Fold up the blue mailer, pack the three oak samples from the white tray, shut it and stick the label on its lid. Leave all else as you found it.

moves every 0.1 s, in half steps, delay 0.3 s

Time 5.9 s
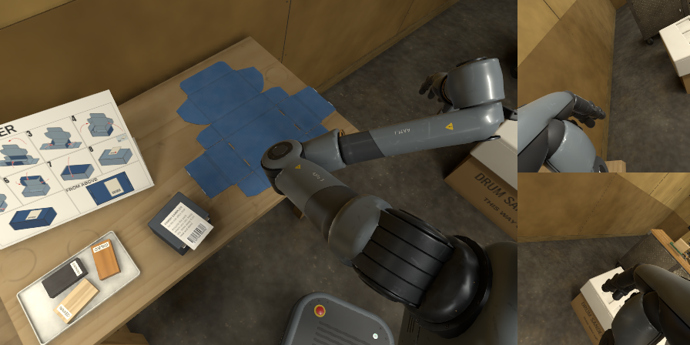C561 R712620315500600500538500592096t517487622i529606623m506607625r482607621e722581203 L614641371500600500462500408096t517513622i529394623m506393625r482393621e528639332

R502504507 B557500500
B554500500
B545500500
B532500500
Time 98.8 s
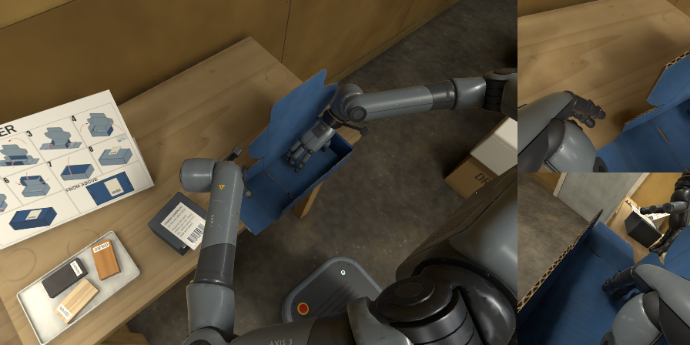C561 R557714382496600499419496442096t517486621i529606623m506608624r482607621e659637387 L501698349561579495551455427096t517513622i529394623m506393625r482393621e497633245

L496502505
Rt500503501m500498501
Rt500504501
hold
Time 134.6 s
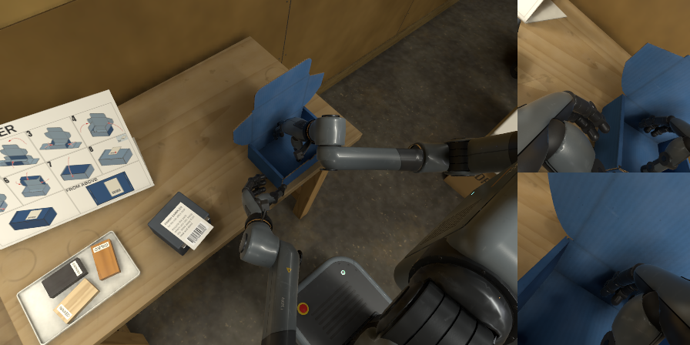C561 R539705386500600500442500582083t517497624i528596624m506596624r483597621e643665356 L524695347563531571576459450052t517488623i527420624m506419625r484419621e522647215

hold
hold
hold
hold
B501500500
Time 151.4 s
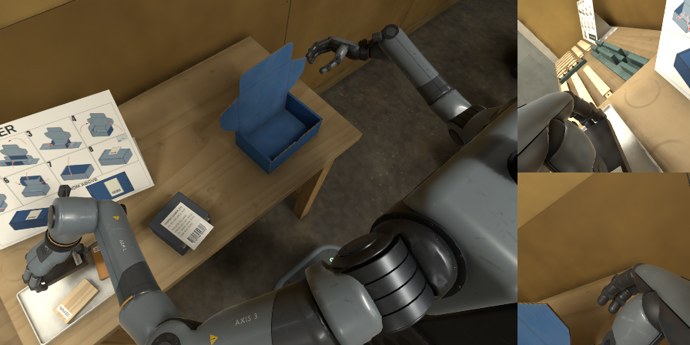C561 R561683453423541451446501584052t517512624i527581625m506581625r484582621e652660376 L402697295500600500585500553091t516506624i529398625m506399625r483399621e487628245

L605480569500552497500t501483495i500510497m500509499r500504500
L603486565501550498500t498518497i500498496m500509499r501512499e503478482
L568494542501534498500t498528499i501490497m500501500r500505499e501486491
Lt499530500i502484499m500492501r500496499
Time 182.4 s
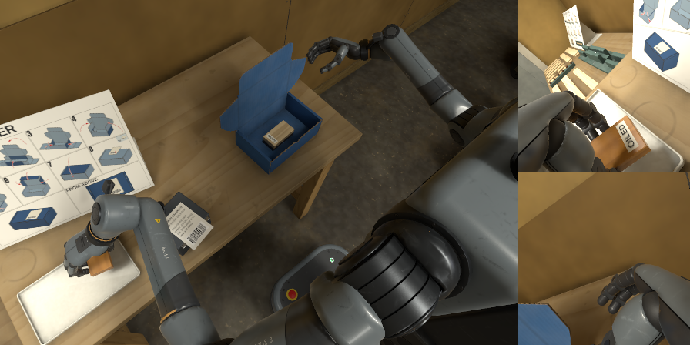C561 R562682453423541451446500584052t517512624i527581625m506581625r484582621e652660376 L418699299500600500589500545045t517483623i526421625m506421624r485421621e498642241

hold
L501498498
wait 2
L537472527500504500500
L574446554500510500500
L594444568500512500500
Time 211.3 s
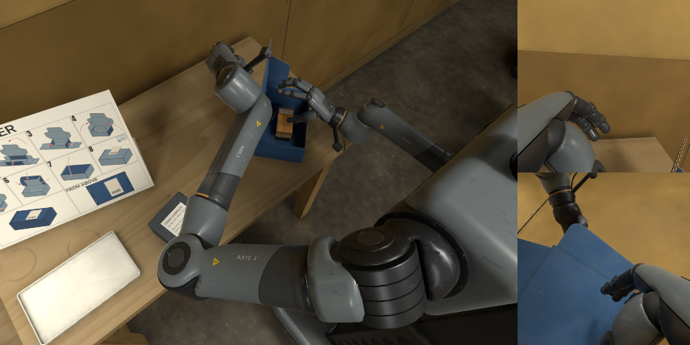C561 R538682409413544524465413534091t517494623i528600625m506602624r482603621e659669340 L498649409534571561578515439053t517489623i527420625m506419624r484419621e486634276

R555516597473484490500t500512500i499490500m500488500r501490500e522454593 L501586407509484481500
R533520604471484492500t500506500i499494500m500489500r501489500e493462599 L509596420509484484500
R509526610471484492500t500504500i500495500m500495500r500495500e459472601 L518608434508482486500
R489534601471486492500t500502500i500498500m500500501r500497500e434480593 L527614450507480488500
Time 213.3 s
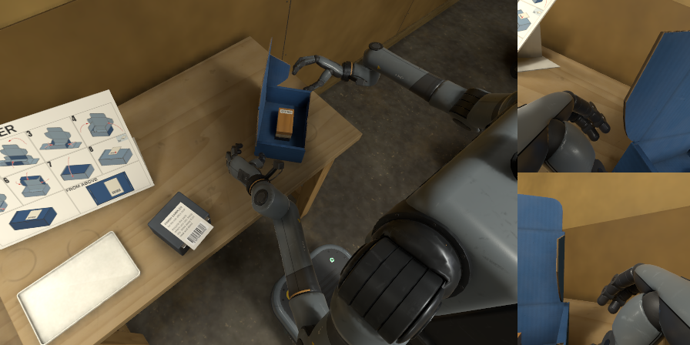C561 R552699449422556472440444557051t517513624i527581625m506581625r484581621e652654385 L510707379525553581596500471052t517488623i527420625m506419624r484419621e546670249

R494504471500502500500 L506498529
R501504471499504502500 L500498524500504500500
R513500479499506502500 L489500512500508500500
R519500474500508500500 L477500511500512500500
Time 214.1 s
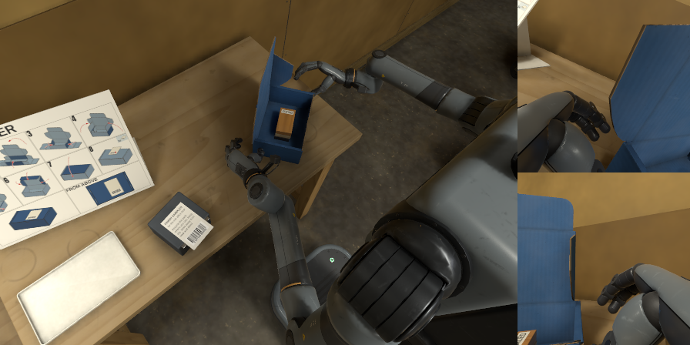C561 R553699442421556476442444559051t516514624i527581625m506581625r484581621e659656379 L508707384529553580594500466052t516488623i527420625m506419624r484419621e539670253

R526500447499516502500e549500449 L474500526499518502500t501500500
R523500448499514502500t502498500e540500445 L476500527500520500500
R520500448499514502500t503499500 L478500526500518500500t501501500
R514500453500512500500 L484500525500516500500
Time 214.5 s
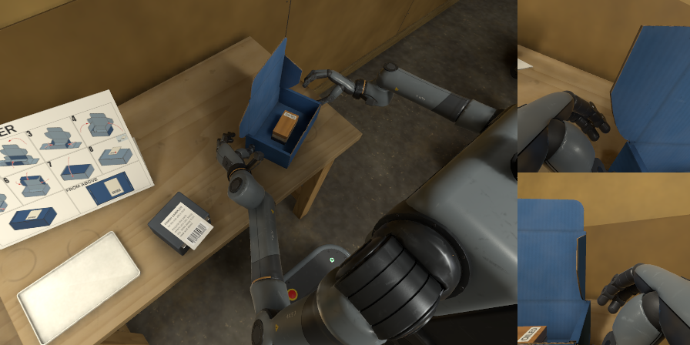C561 R560699434419556484449444565052t516513623i527581625m506581625r484581621e671656370 L502707388539553575589500454051t516487624i527420625m506419624r484419621e522666256

R512500457500510500500 L488500523500514500500
R508500469499508502500t502500501 L491498519500510500500t501502500
R505500479499506502500 L493498512499506502500
R501500488
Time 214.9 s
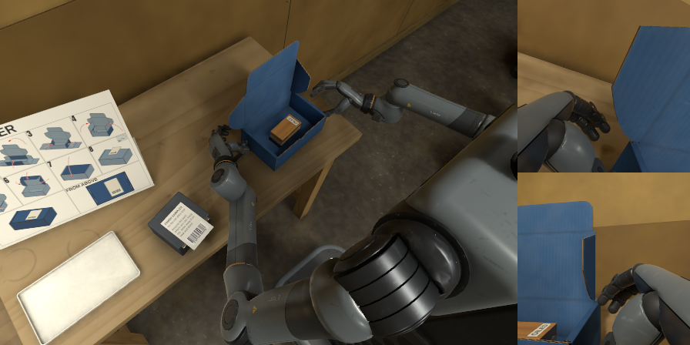C561 R565699423417556492456444570053t517512623i527581625m506581625r484581621e679655359 L498707393549552569582500442051t517487624i527420625m506419624r484419621e509660262

hold
Rt501501500
hold
R503496500500502500500t501497500i500504500m500503500r500503500 L496500502
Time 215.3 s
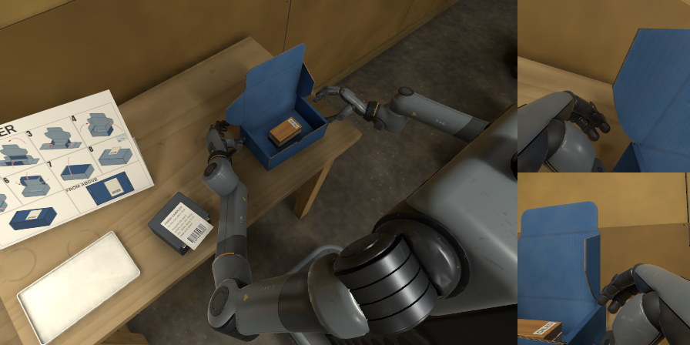C561 R566699419417556496459444572053t517511624i527581625m506581625r484581621e682655354 L496707396553553566578500438051t517487624i527420625m506419624r484419621e505657266

R516472495501504498500t501491500i501509500m500509500r499509500 L473496513501502498500
R528444486505504496500t501496500i500503500m500503500r500503500 L451490523
R519428464510502493500t499494499i500505500m500505500r500505500 L438482531504504495500t499500500
R495426442515500489500t499492500i501509500m500509500r499508500 L441472534508504493500t499499500
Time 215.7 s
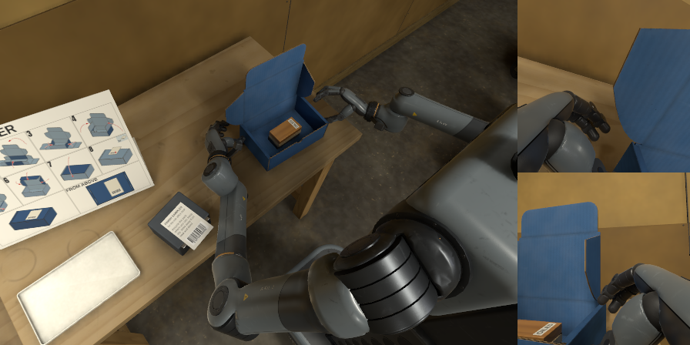C561 R567698418417556496459444572056t518510624i527583625m506583625r484583621e682655354 L496707397553553566578500438052t517488624i527420625m506419624r484419621e505656266

R457442429526502484500t499487500i501513500m500515500r499512500e526440559 L453452520511502491500
R429462428534506480500t499488499i501509500m500514500r499511500e487472575 L472436502514500488500
R413480432539510477500r499509500e457508573 L486430485513498489500
R412490441540512475500t500497499i500504500e433540555 L500438476510498493500
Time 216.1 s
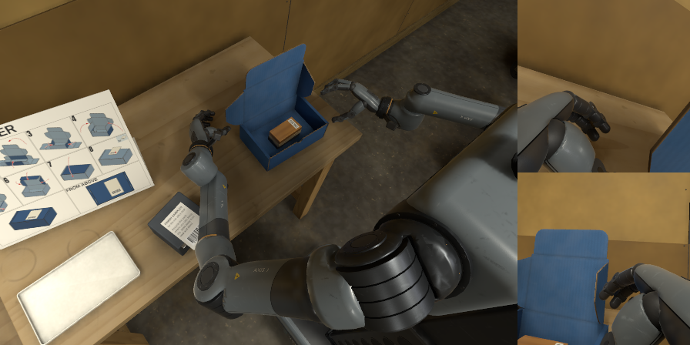C561 R569684409421561503457440568077t517500624i528593625m506593625r483593621e694642357 L484702403557548567576500435052t517488624i527420625m506419624r484419621e499651275

R421498459540512475500e423558531 L506466482
R428504477542514476500 L505488494
R433510491542516476500 L502498501501500498500
R435512497542516476500
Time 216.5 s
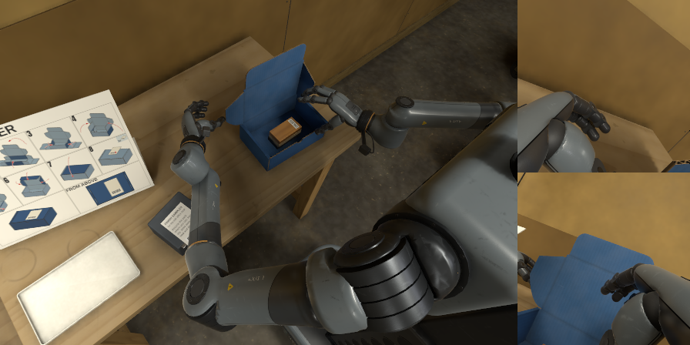C561 R551680396433569528450431552096t517490623i529602625m506604625r482604621e686643371 L481688400559538571577500436052t517488624i527420625m506419624r484419621e495648269

R436518503542516476500
R439526510541514478500
R443538518537512483500
R454546523529510487500
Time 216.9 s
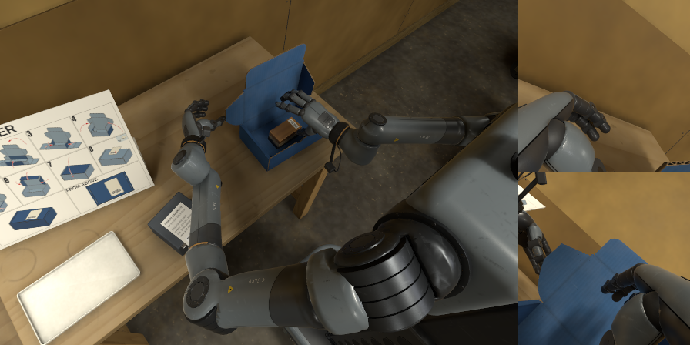C561 R537682396450566557443426536096t517490623i529603624m506604625r482604621e668657372 L482687400559537571577500436052t517488624i527420625m506419624r484419621e495648268

R469550519519506491500
R485544514508504496500
R495528506
R501522506t505495499
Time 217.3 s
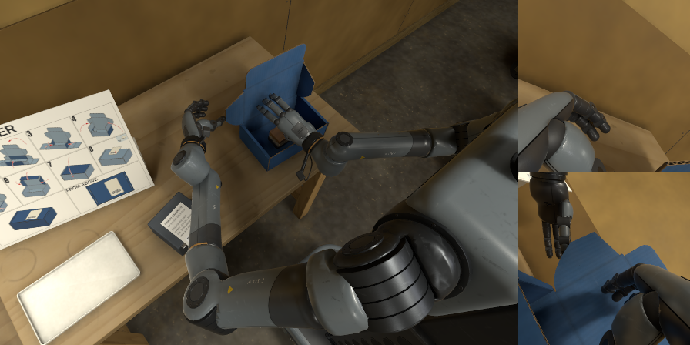C561 R526690401464554576436426522096t517490623i529603624m506604625r482604621e650664369 L481687400559537571577500436052t517488624i527420625m506419624r484419621e495648268

Rt507492499 L498504503
Rt508490498
Rt510488498
Rt511487497
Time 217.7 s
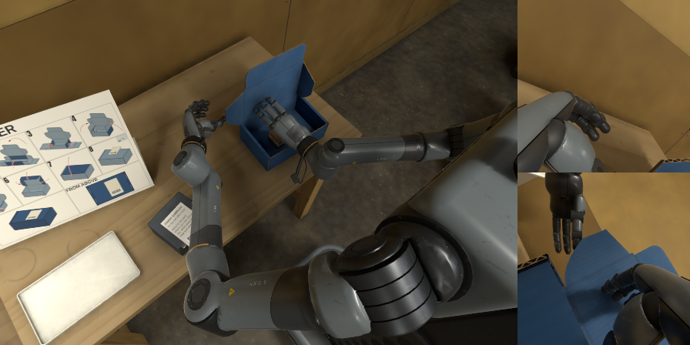C561 R525693401466552578435427521090t511497624i529603624m506604625r482604621e646665368 L482687399559537572577500436052t517488624i527420625m506419624r484419621e495648268

Rt512486497 L496504505
Rt512485496
Rt513485495 L496504505
Rt514484494
Rt514483494
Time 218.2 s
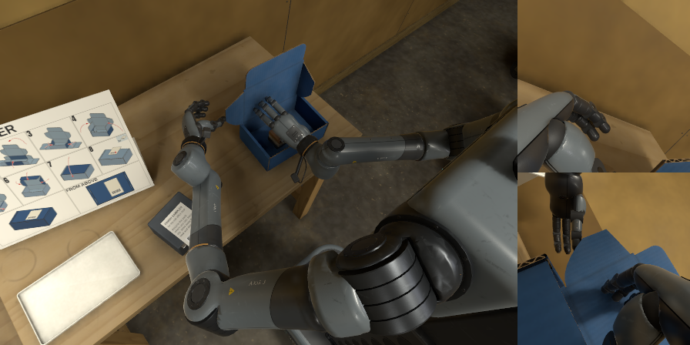C561 R525693401466553578435427521091t512496624i529603624m506604625r482604621e646665368 L482687400559537572577500436052t517488624i527420625m506419624r484419621e495648268

Rt514482494
R505520504496502502500t514481493 L505502496500502500500
R502522507496506499500t514481493 L517502487500508500500
R501522506494506498500t514480493 L525502483500512500500
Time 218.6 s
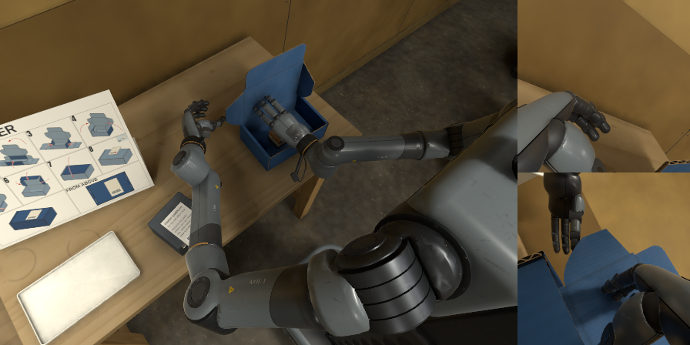C561 R524693402466552578435427520092t514495624i529603624m506604625r482604621e646665369 L481688400559537572577500436052t517488624i527420625m506419624r484419621e495648269

R502522504494504501500t514479492 L527502483500512500500
Rt514479492 L533502489498512499500
Rt514479492 L536504494498512499500t500503500
L538502498500512500500
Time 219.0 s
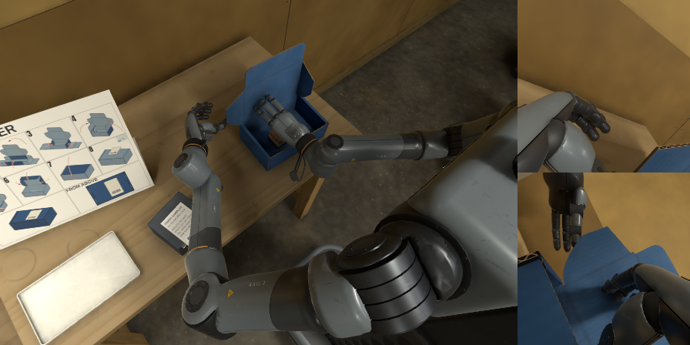C561 R524692402469553579434429523093t516494624i529603624m506604625r482604621e645666368 L485687397562537569574500433051t516487624i527420625m506419624r484419621e494647266

Rt514479491 L539502504500512500500t501504500
Rt514479491 L528502506500510500500t500505500
Rt514478491m500501499 L514502505t501505500
L503502502t501506500
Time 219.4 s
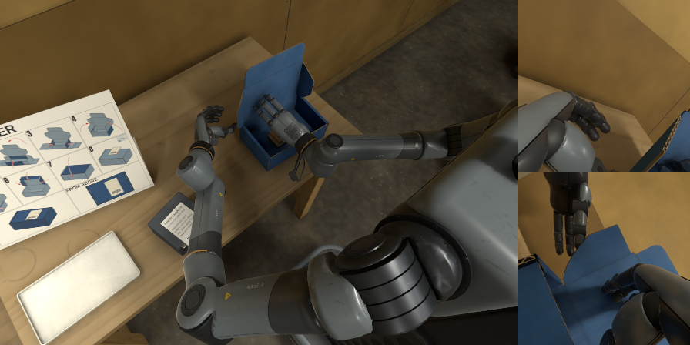C561 R524692402470554579434429523095t516492623i529603624m506603625r482604621e645666368 L493687395568537563568500427049t517485624i527420625m506419624r484419621e493645264

Rt514478490
Rm500502500
Rt514478490
R510524503491498513500 L505502504500502500500
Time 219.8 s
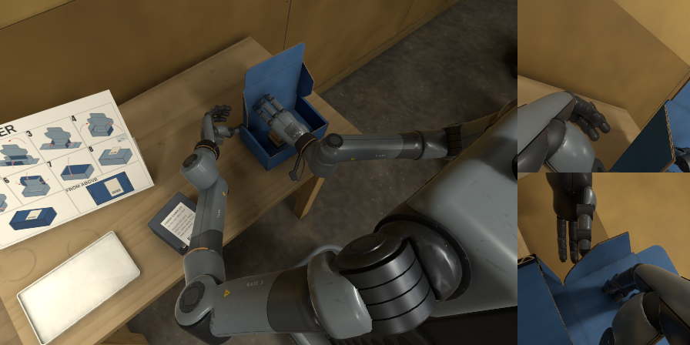C561 R524692402470554579434429523095t516492623i529603624m506603624r482604621e645666368 L497687395571537560565500424051t517487623i527420625m506419624r484419621e493644265

R519520509480494527500t514477490m500503500 L515502503500504500500
R523520512471492536500 L521502505498506499500
R527520514468492541500 L522502506498506499500
R525522513471492540500 L520500510500504500500t500503500
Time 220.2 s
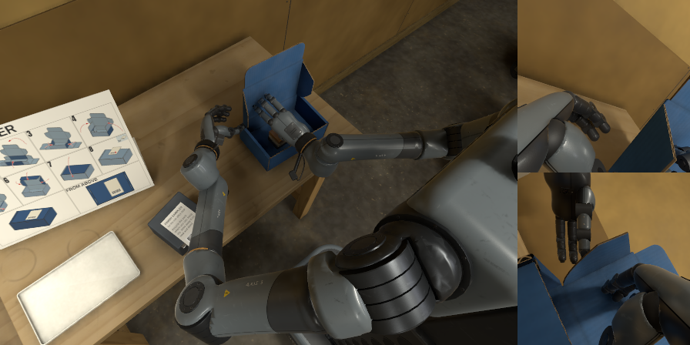C561 R524692403468554578436427523095t516491623i529603624m506603624r482604621e646665368 L497687395571537560564500423052t517488623i527420625m506419624r484419621e493644265

R522524514471490540500m500499500 L521502513500504500500
R519526511471490540500t510476490 L521502515500504500500
R519526511471492540500t508476489 L523502519t500501500i500501500r500501500
R512526507479494529500 L523502519t500495500i500504500m500504500r500504500
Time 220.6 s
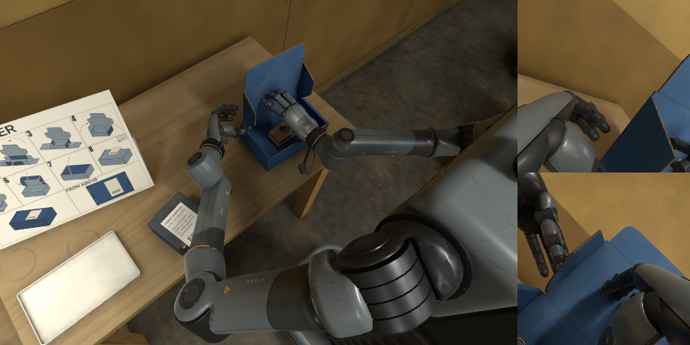C561 R529690405449556565454418534096t520492623i529603624m506605624r482604621e654664369 L502687396574537557561500421053t517489623i527420625m506419624r484419621e492644266

R504524501489496515500t503477490 L524502522t500494500m500505500
L519502521i500505500m500505500r500505500
L515502521t500495500i500504500m500504500r500504500
R501524498t500478490 L512502521t501501500i500505500m500505500r500505500
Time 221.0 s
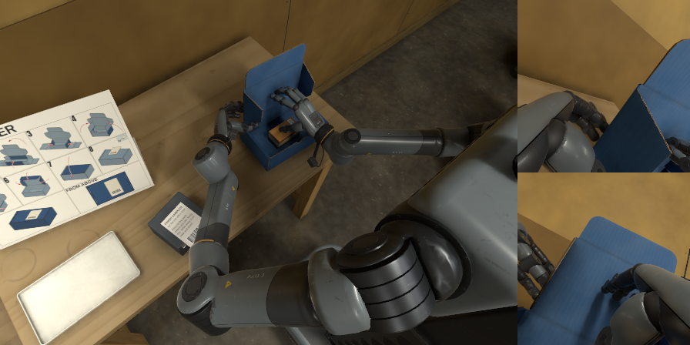C561 R532690407431552551472416547096t525491623i529603624m506604624r482604621e659663368 L507687399575537555559500419052t516489623i526421625m506420624r484420621e493645269

Rt499478490 L510504520t501496500i500502500m500501500r500505500
Rt498478490 L507504518t501495500i500502500
Rt496478490 L504502515t501492499i500503499m500501499r500504500
Rt495478490 L502502514t501493499i500504499r500504500
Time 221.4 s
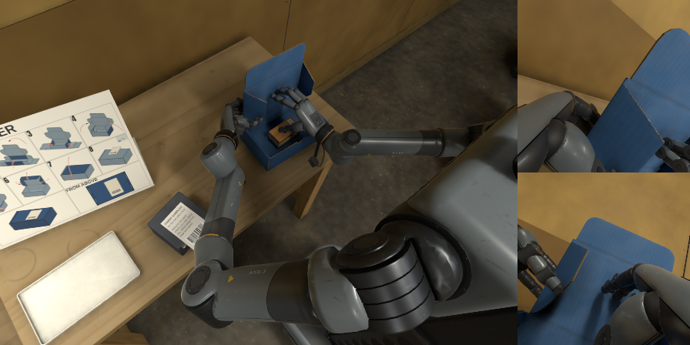C561 R532691407430551550473416548096t526491623i529603624m506604624r482604621e659663368 L511687403575537555559500420040t516484623i526427625m506426624r485426621e494646272

Rt494478490 L501502513m500503500
Rt493478490 L499502512i500502500r500502500
Rt491478490 L499502512t500496500i500502500r500502500
Rt491478489 L499504514m500502500
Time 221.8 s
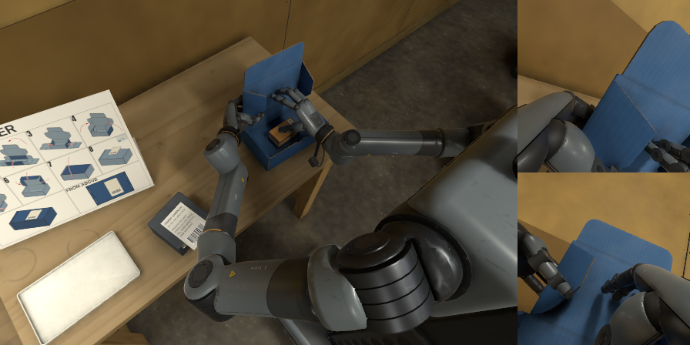C561 R532691407430551550474416548096t524491623i529603624m506604624r482604621e659663368 L513687405575537555560500420033t517478623i526430624m506428624r486432621e495647274

Rt490478489 L499504514t501496500i500502500r500502500
Lt501496500i500502500m500502500r500502500
Rt490478489 L499502502i500502500m500502500r500502500
R506524505501500498500 L498502496t500495500i500503500m500503500r500502500
